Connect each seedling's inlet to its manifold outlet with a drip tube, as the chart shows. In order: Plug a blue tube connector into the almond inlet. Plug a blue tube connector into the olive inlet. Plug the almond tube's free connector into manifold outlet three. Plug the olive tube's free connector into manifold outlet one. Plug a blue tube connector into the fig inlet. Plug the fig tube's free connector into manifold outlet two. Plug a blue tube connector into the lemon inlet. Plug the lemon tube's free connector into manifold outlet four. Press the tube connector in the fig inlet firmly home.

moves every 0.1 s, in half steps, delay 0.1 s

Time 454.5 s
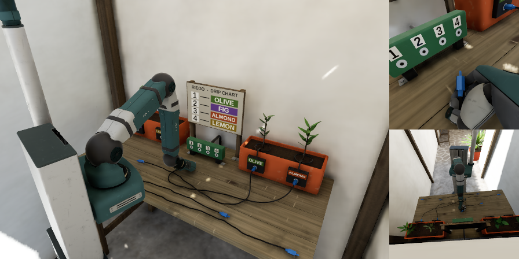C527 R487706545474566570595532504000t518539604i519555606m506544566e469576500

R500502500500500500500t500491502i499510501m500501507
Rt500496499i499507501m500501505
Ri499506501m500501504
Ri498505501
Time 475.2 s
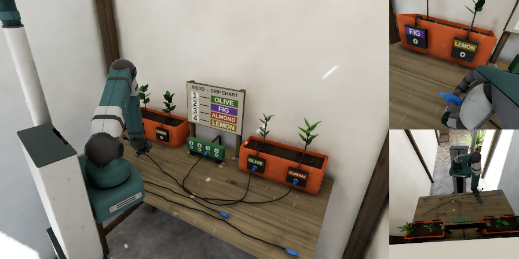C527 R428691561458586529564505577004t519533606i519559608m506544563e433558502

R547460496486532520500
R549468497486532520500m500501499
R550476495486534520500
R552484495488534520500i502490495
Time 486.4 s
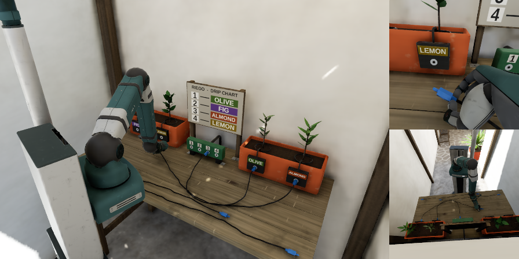C527 R446698572462579547576498565000t518537606i519557607m506543565e443572509

Rt500503498
R498502500
R498520500
R500540500
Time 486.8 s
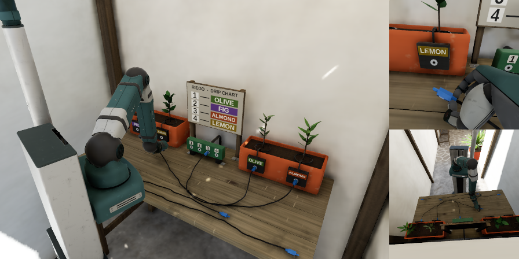C527 R446698572462579547576498565000t518537606i519557607m506544563e443572509

R500548500
R500542500t500503499
R500526498t500501500i500499500
Rt500499500i500501500
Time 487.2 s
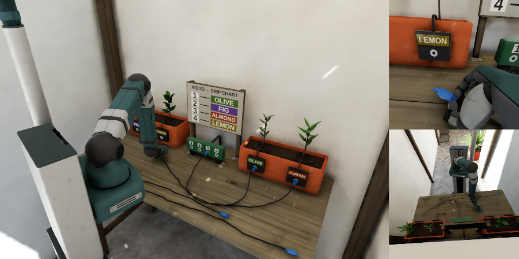C527 R446706573462579547576498565000t518537606i519557607m506544563e443580512

Rt500497501i500503500
Rt500495501i499505500
R500500500t500490500i499510500m500499505
Ri499508500m500499507
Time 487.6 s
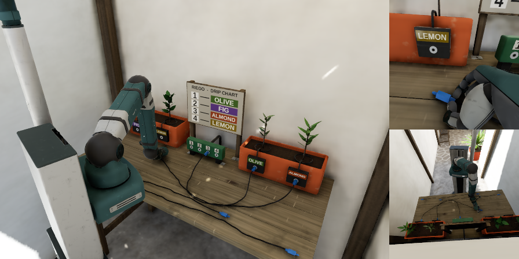C527 R446707572462579547576498565005t518533607i518561607m506544563e443581512

Rt499494500i499505501m500498507
Rm500500506
Rm500501504
R500496500m500501503
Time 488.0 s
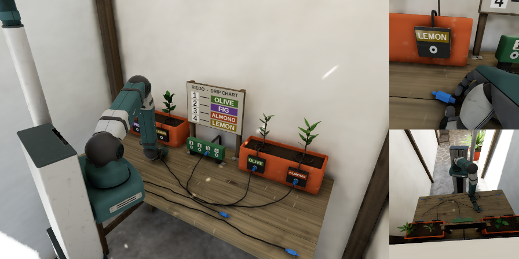C527 R446708572462579547576498565014t517526606i517568608m506543571e443582512

R501478494498500500500
R504460487496500497500m500500501
R511456476493498495500m500500501
R512466468489496492500
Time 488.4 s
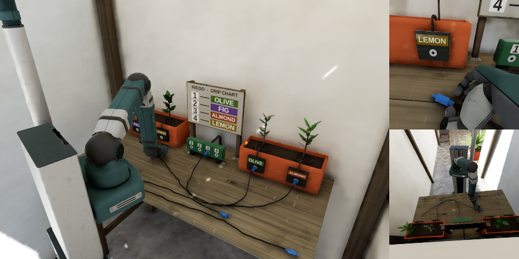C527 R447702571462581546576498565015t517526607i517568608m506543574e444574510

R509482475
R504494489496498497500
R500500498
hold
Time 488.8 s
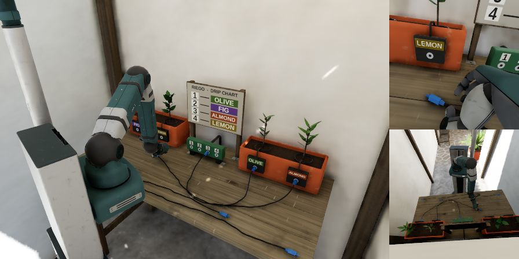C527 R448699566464584542575499567015t517526607i517568608m506543574e444571508

R498500502
R491504517500498500500
R483512536500496502500
R477522547500496502500
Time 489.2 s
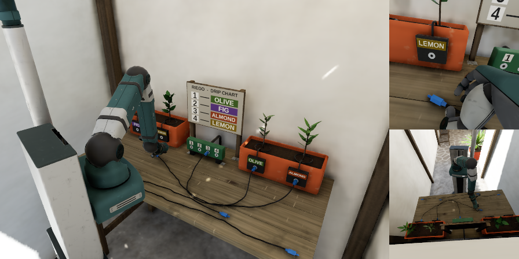C527 R447700570463584541574499568015t517526607i517568608m506543574e443572509

R478530545502496500500
R487534528502496500500
R494532511
R498522502
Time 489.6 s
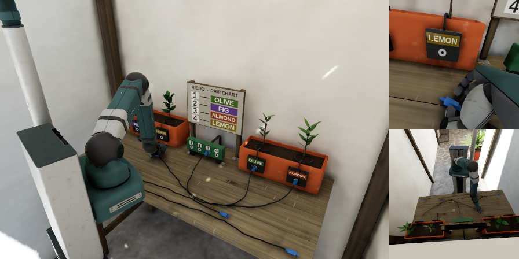C527 R443707576462583540572499570015t517526607i517568608m506543574e441580512

hold
hold
Rt501505500i501495500
hold
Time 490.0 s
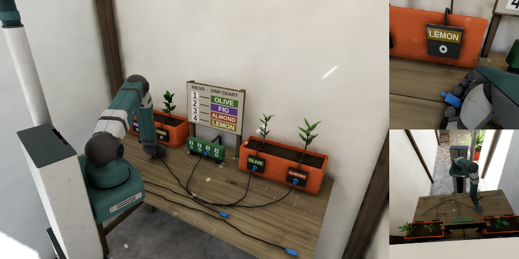C527 R443708576462583541572499570014t517527607i517567608m506543574e441581512

Ri501495500
Ri500495500
Rt500501500i500495500
Rt500502500i501495500
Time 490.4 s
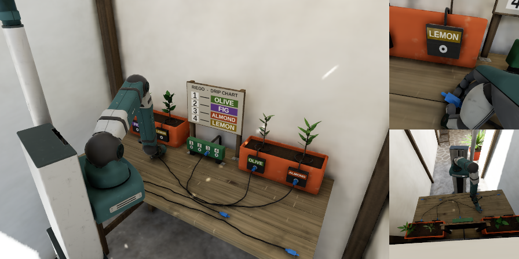C527 R443708576462583541572499570007t518531607i518562608m506544574e441581512

Rt500499499i501498499
Rt500504497i501496497m500500498
Rt501508496i501493495m500500497
Rt501509496i501493496
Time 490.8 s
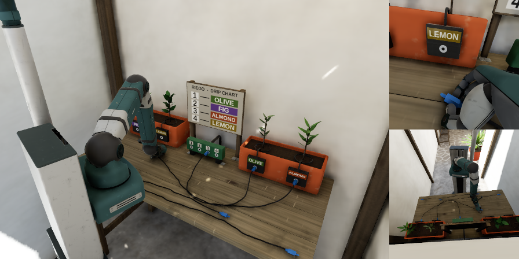C527 R443708576462583541572499570005t518532606i519559607m506544572e441581512

Rt501509496i501491496m500500497
R502494500t501509496m500500497
R502486500m500500497
R500474500t501509496m500500497
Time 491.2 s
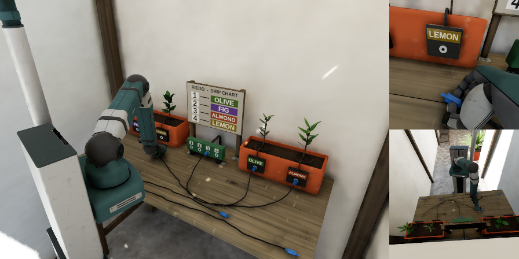C527 R443707576462583541572499570003t518533606i518558607m506544569e441580512

R500466500i502491497m500500497
R500458500
R500456500m500500497
R500470500
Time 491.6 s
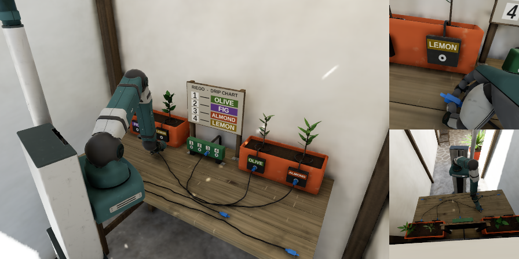C527 R443700576462583541572499569003t518533606i519558608m506544566e441575510

R500488500
R500498502m500501498
hold
hold
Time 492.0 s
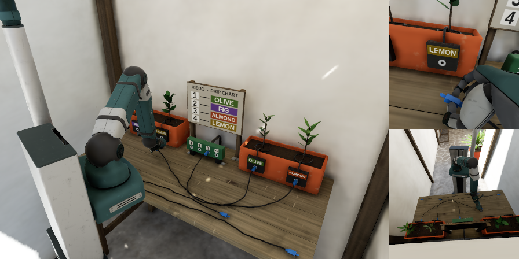C527 R443697576462583541572499570004t517533607i520558608m507545563e441571509

hold
hold
R509470494497508508500t502511493i501489494
R521442488493518517500t503518489i502483490m500500501
R528434481492526523500t503521487i503481487
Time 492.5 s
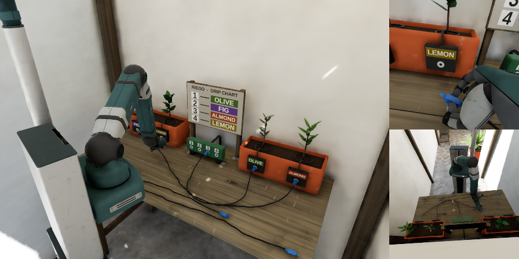C527 R444694576461582541574502567003t518533606i519558607m507545563e441569508

R530446479492528523500t504522486i504480487
R532460481492528523500m500500499
R530472481490528523500
R530480479490530523500t503521487
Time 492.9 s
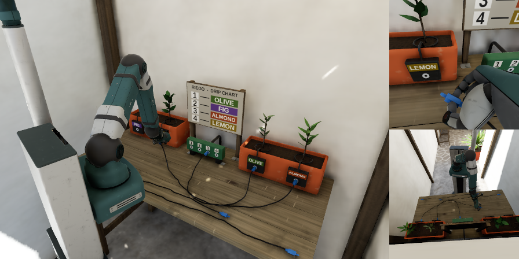C527 R450683572456578545584519550002t518534606i518558607m507545563e443558500

R530486479492530523500
R532492481492530521500
R532498481492530521500
R530498481492530521500
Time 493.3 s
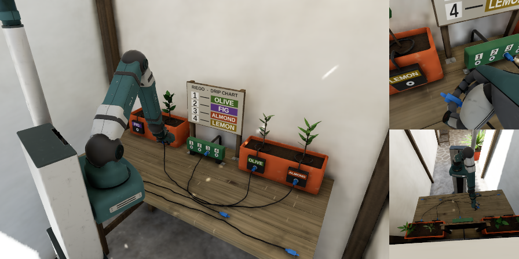C527 R456681568454573550589535530002t518534606i518558607m507545563e445554496

R530500479492530521500
R530500479492532519500
R530500479492532519500
R530500479490532519500
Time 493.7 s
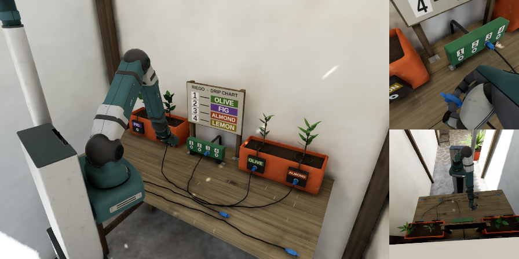C527 R462680564455569557587549508002t518534606i518558607m507545563e447552494

R530500479490532519500
R530502481493532517500
R532504481493532517500
R533508484491532517500
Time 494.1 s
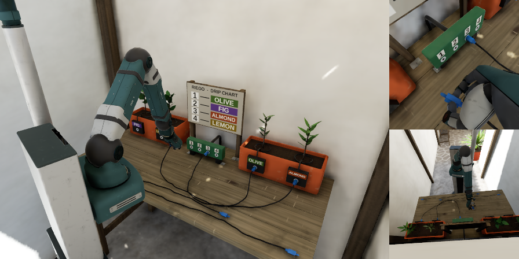C527 R468681561460567563579560486002t518534606i518558607m507545563e450551492

R534514490491532517500
R540530503493532515500
R544546514494530513500
R538552523495520507500
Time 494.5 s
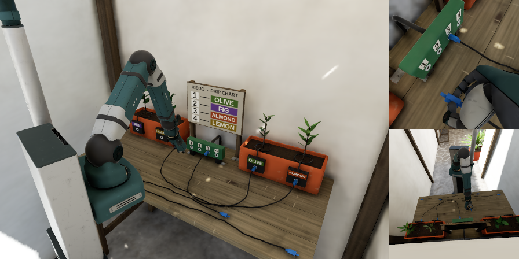C527 R476687561469567568564567463002t518534606i518558607m507545563e455556495

R530546526
R516528515500502500500
hold
R502500498
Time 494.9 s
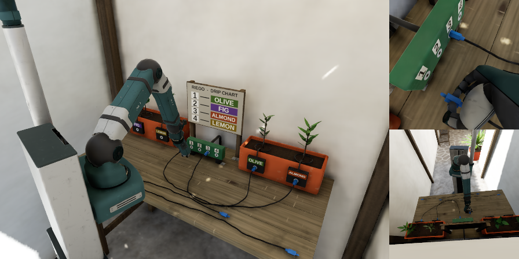C527 R480693564470567568562568460002t518534606i518558607m507545563e457562498

hold
hold
hold
R521504510500498498500
R541508520501496496500
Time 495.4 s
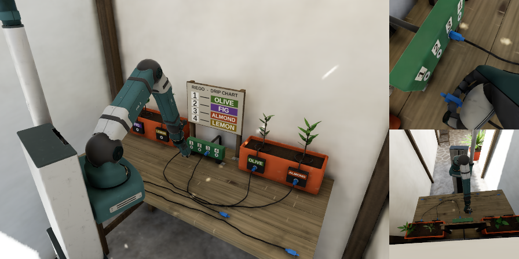C527 R480693564471567568562568460002t518534606i518558607m507545563e457562498

R546510525
R538506525500498498500
R521502516
hold
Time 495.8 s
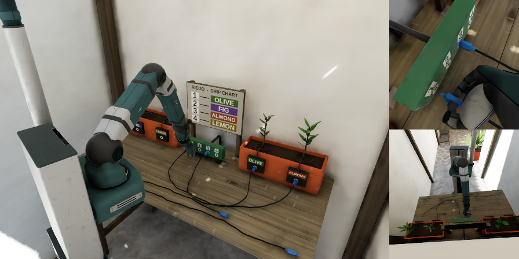C527 R488695569471568567564566461002t518534606i518558607m507545563e461567500

hold
hold
R502500500500500500500
hold
R504500503
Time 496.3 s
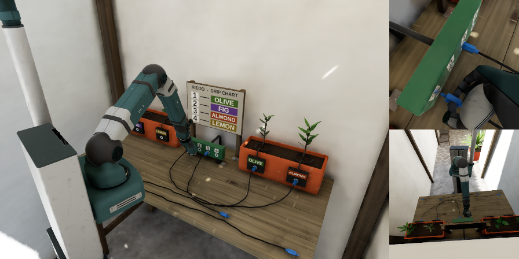C527 R489695570471568568565566462002t518534606i518558607m507545563e462567500

R504500503
R504500503
R502500502
R502500502
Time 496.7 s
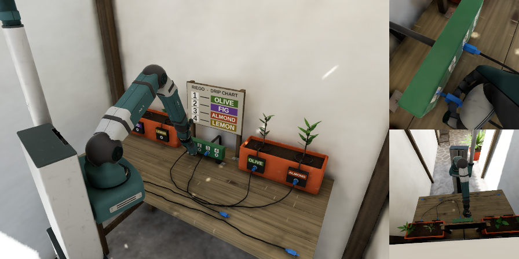C527 R490695570471568567565566462002t518534606i518558607m507545563e462568500

R503500505
R503500505
R505500505
R503500505
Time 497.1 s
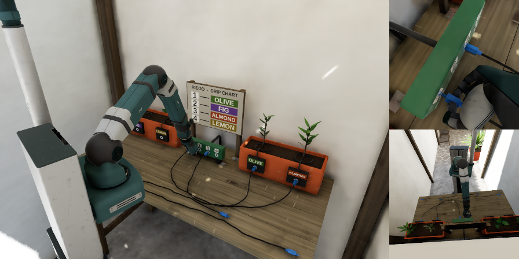C527 R490695571471568567565566462002t518534606i518558607m507545563e462568500

hold
hold
R503498505500502502500
R503496507497504504500
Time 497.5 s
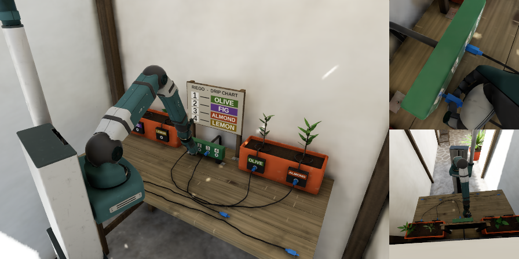C527 R491695571471568567565566462002t517534606i518558607m507545563e462569500

R504496511
R508498514
R508498514
R507496516
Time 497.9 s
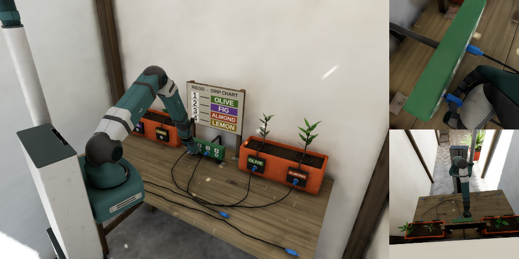C527 R491695572471568567563566459002t517535606i518558608m507545563e462569501

R507494516
R507494516
R507494518
R505498515
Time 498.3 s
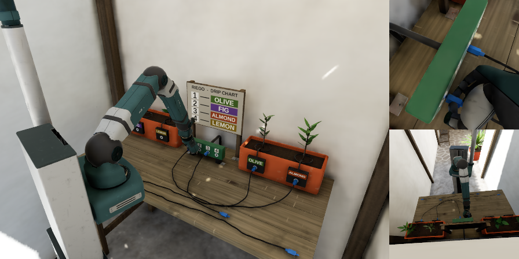C527 R492694573471568567563566459002t516535605i518558608m507545563e462570501

R504498511
R506500511
R508498510t506521487i505479486
hold
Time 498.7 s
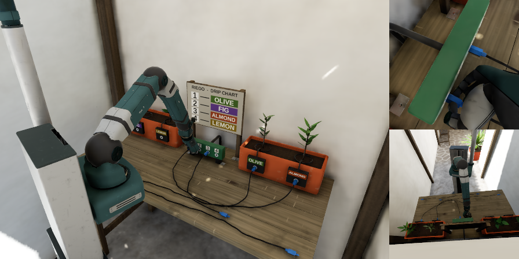C527 R492695573471568567563566459002t516535605i518558608m507545563e462570501

R505498507
R501498504
R498498500
R498498498
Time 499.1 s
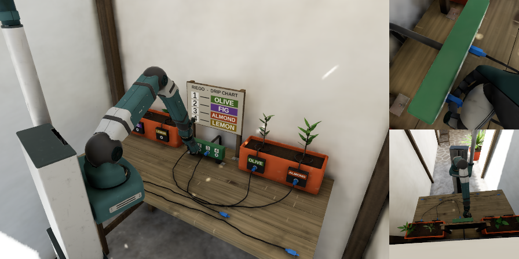C527 R492695573471568567563566459002t517535606i518558608m507545563e462570501

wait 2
Rt504516491i504484491
Rt501506497i501494497
Rt500499500i500501500
R500500500t500497500i500503500
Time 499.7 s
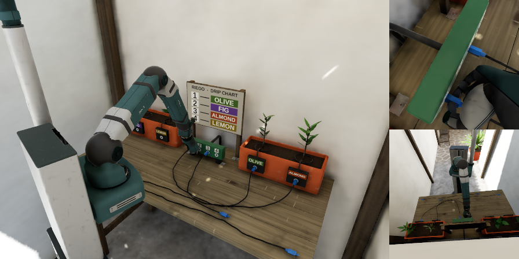C527 R492694573471568567563566460003t518534606i518558608m507545563e462570501

Rt500495500i499504500
Rt500491500i499510499m500499505
Rt500491501m500499506
Rt499496500i499505500m500501507
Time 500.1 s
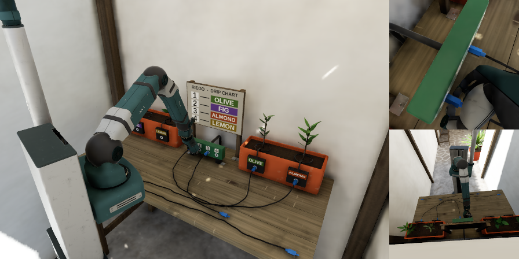C527 R492695573471568567563566460013t518527607i517566608m507544565e462570501

R501496496t500501500i500501500m500500506
R507474475500504500500i500499500m500500506
R511450451500506500500
R495432436
